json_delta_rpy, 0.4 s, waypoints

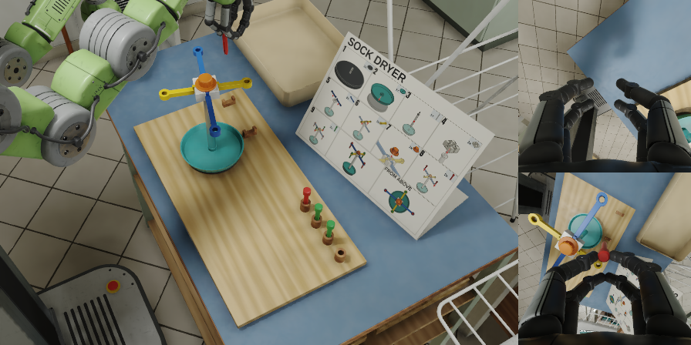R 589 58 354, 1 -1 -100, 90 43 0, 13, tips 18 -15 146, 18 14 146, -18 6 144, -18 -6 144. L 384 375 154, 0 0 -100, 82 -58 0, 31, tips 19 24 147, 18 -24 147, -18 -24 147, -18 24 147. Base. Camera 190 -810 1108, 29 53 -80, 88 -47 0

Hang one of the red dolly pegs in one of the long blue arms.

{"right": {"position": {"x": -35.5, "y": 73.6, "z": -13.8}, "rotation": {"roll": 0.3, "pitch": 0.2, "yaw": 3.5}, "grip": 0.00, "thumb": {"thumb_x": 0.0, "thumb_y": 9.1, "thumb_z": -3.6}, "index": {"index_x": 0.0, "index_y": -13.1, "index_z": -5.8}, "middle": {"middle_x": 0.0, "middle_y": -5.5, "middle_z": -3.0}, "ring": {"ring_x": 0.0, "ring_y": 6.0, "ring_z": -2.7}}, "left": {"position": {"x": 0.1, "y": -0.6, "z": 0.2}, "rotation": {"roll": 0.2, "pitch": 0.0, "yaw": -0.5}, "thumb": {"thumb_x": 0.0, "thumb_y": -0.7, "thumb_z": 0.0}, "index": {"index_x": 0.0, "index_y": 0.5, "index_z": 0.0}, "middle": {"middle_x": 0.0, "middle_y": -0.5, "middle_z": 0.8}, "ring": {"ring_x": 0.0, "ring_y": 0.4, "ring_z": 0.8}}, "base": {"forward": -0.4, "left": 0.0, "turn_left": 0.0}}
